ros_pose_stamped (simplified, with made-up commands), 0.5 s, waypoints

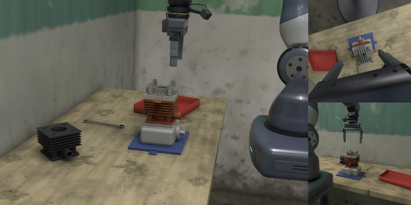R 403 -108 1024, 1 0 -100, 2 100 0, 110. Base. Camera 270 1117 1238, 15 -95 -27, -99 -17 3
pose: {position: {x: 0.4031, y: -0.1079, z: 1.0241}, orientation: {x: 0.009, y: 1.000, z: -0.001, w: 0.005}}
gripper: {position: 0.1100}
base: {forward: 0.0000, left: 0.0000, turn_left: 0.000}

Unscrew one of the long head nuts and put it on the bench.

pose: {position: {x: 0.4020, y: -0.1082, z: 1.0246}, orientation: {x: 0.009, y: 1.000, z: -0.001, w: 0.005}}
base: {forward: 0.0349, left: 0.0224, turn_left: -0.030}
